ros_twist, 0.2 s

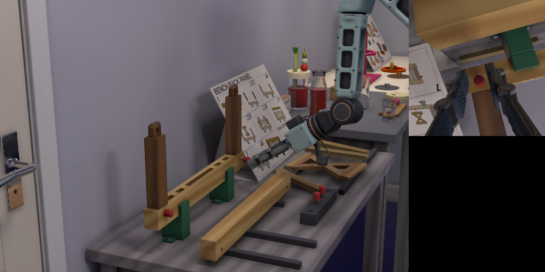R 549 -76 853, 83 6 -56, -7 100 0, 29. Base. Camera -190 1494 1419, 48 -83 -28, -87 -50 -2

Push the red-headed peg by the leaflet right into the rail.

twist: {linear: {x: -0.044, y: -0.004, z: -0.003}, angular: {x: 0.00, y: 0.00, z: 0.00}}
gripper: {position: 0.029}
cmd_vel: {linear: {x: -0.002, y: 0.000}, angular: {z: 0.00}}
